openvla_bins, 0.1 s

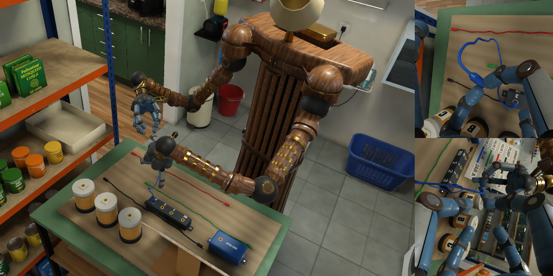R -277 -49 1651, 26 88 -40, -51 -23 -83, 55, tips 0 -38 179, 38 0 179, 0 37 178, -37 0 179. L -234 107 1592, -26 26 93, 94 -13 31, 7, tips 0 13 162, 115 0 177, 0 -14 162, -115 0 177. Base. Camera 1364, 11 -76 -65

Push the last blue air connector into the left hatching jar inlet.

128 128 128 128 128 128 72 128 128 128 128 128 128 128 128 128 128 128 128 128 128 128 128 128 128 0 128 128 128 128 128 128 128 128 128 128 128 128 128 128 128
